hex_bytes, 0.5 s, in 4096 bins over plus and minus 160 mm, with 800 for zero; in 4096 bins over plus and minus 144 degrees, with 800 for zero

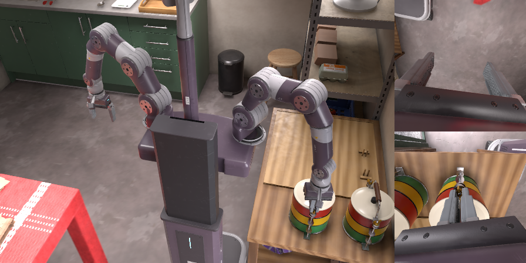R 384 1193 876, 0 100 -1, -100 1 7, 10. L -507 1129 1395, 0 100 0, -96 0 28, 94. Base. Camera 1396, -3 67 75, 100 5 0

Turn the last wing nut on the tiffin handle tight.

8067F883580180084EE41800800800800800800000800800800
